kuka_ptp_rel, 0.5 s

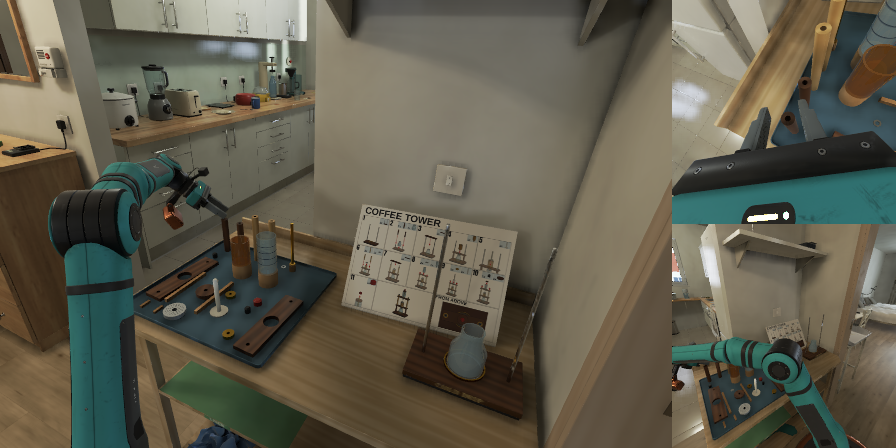R joints -14 24 79 -48 84 -78, 895 40 157, 14 -73 -67, -98 -18 0, 40. Base. Camera -217 -338 676, 90 -1 -44, 1 -100 4

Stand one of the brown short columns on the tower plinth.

PTP_REL {A1 0.12, A2 0.31, A3 1.74, A4 0.27, A5 -1.44, A6 1.29}
